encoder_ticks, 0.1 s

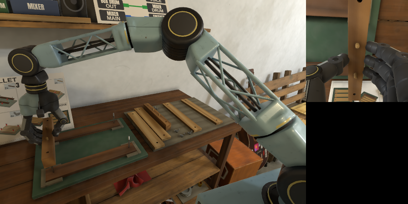R joints -27 53 51 71 -40 72 -23, 547 664 135, 1 5 -100, -18 98 4, 28, tips 0 -27 175, 30 23 178, 0 24 178, -30 24 178. Torso joints 406. Base. Camera -59 470 546, 84 -32 -45, -33 -94 6
1744,2649,2633,2855,1591,2862,1781,28,0,-27,175,30,23,178,0,24,178,-30,24,178,406,0,0,2048

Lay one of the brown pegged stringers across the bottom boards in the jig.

1744,2650,2632,2856,1590,2859,1782,13,0,2,162,30,6,172,0,6,172,-30,7,172,405,0,0,2048
